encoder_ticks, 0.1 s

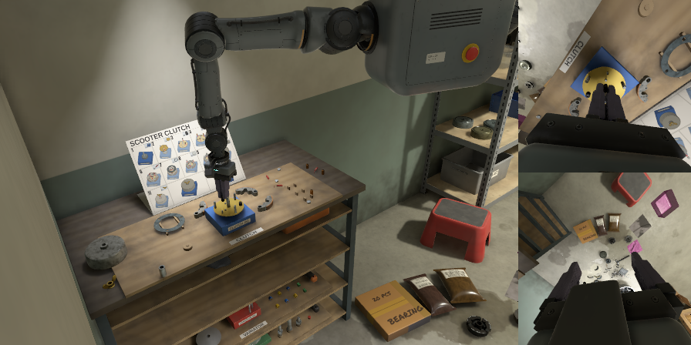R joints -46 124 18 98 -55 18 123, 453 -485 360, 0 0 -100, 0 -100 0, 94. L joints -20 98 -45 102 -25 -3 60, 188 583 146, 0 0 -100, 62 78 0, 8. Torso joints 650. Base. Camera -985 657 899, 85 -15 -50, -21 -98 -7
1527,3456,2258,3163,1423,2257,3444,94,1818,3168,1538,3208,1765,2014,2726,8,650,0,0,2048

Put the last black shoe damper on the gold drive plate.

1527,3457,2259,3163,1423,2257,3445,94,1815,3126,1544,3159,1761,2018,2692,6,650,0,0,2048
